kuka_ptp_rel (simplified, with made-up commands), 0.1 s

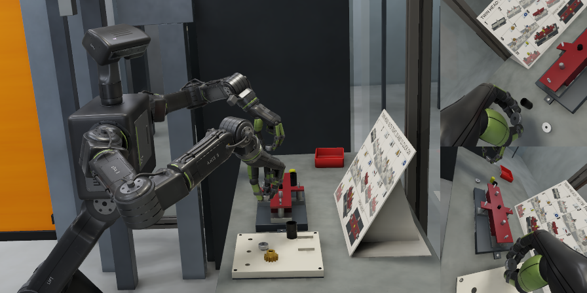R joints 74 62 -59 114 92 -71 -3, 449 -201 132, 0 0 -100, 61 79 1, 16, tips 14 32 124, 24 63 125, 6 62 125, -10 43 56, -22 42 51. L joints 80 67 -66 124 70 -77 43, 450 241 131, 0 0 -100, -97 23 0, 17, tips 14 -31 124, 24 -62 126, 6 -62 125, -10 -43 56, -22 -42 51. Torso joints 391. Base. Camera 525 -1689 703, -12 95 -28, 99 10 -7

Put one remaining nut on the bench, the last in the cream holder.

R: PTP_REL {A1 -0.78, A2 1.40, A3 -0.32, A4 1.80, A5 -2.81, A6 0.91, A7 4.62}
R: GRIP(1.1)
L: PTP_REL {A1 -2.10, A2 2.96, A3 -0.34, A4 0.31, A5 0.29, A6 3.41, A7 -2.96}
L: GRIP(1.4)
